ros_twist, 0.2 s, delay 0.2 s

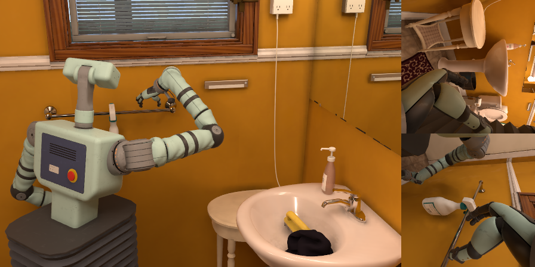R 439 14 1171, 52 38 -76, -58 81 1, 60, tips 13 3 104, 18 76 106, 4 75 105. L 258 45 725, -30 -86 41, -62 50 61, 81, tips 13 10 103, 18 -89 104, 3 -90 105. Camera -946 -1186 1700, 78 53 -34, 56 -83 0

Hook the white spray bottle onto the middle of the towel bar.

right_twist: {linear: {x: 0.001, y: 0.001, z: -0.002}, angular: {x: 0.00, y: 0.00, z: 0.00}}
right_gripper: {position: 0.060}
right_thumb: {thumb_x: 0.000, thumb_y: 0.000, thumb_z: 0.000}
right_index: {index_x: 0.000, index_y: 0.000, index_z: 0.000}
right_middle: {middle_x: 0.000, middle_y: 0.000, middle_z: 0.000}
left_twist: {linear: {x: 0.000, y: 0.000, z: 0.000}, angular: {x: 0.00, y: 0.00, z: 0.00}}
left_gripper: {position: 0.081}
left_thumb: {thumb_x: 0.000, thumb_y: 0.000, thumb_z: 0.000}
left_index: {index_x: 0.000, index_y: 0.000, index_z: 0.000}
left_middle: {middle_x: 0.000, middle_y: 0.000, middle_z: 0.000}
